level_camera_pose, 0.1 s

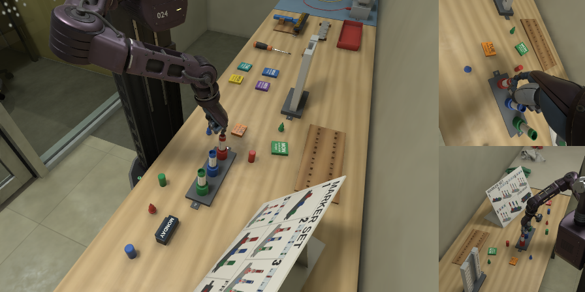R -25 553 584, -42 91 -5, 90 42 7, 0, tips 28 66 80, 24 92 102, 5 34 54, -8 31 50, -18 31 46. Base. Camera 695, 1 73 69, 100 -2 0
R494638396458591495590542507000t500500500i500500500m500500500r500500500l500500500 B500500500

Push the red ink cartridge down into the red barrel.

R492644396455589495589546507000i500501500m500500501l500499501
